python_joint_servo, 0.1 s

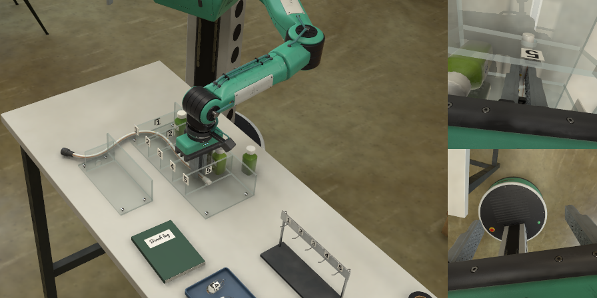R joints 100 43 -73 129 110 -103 89, 396 -152 197, 0 0 -100, 0 -100 0, 110. L joints 86 44 -87 63 88 -88 -95, 734 405 20, 0 -1 -100, 91 -41 1, 9. Torso joints 550. Base. Camera 1880 1002 1183, -70 -32 -64, -47 88 7
right.servo_j([1.738, 0.757, -1.279, 2.257, 1.928, -1.801, 1.561])
right.gripper.move(0.110)
left.servo_j([1.505, 0.759, -1.527, 1.100, 1.533, -1.539, -1.657])
left.gripper.move(0.009)
torso.move(0.550)
base.move(0.000, 0.000, 0.000)

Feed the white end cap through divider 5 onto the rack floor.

left.servo_j([1.505, 0.749, -1.522, 1.038, 1.532, -1.542, -1.711])
left.gripper.move(0.000)
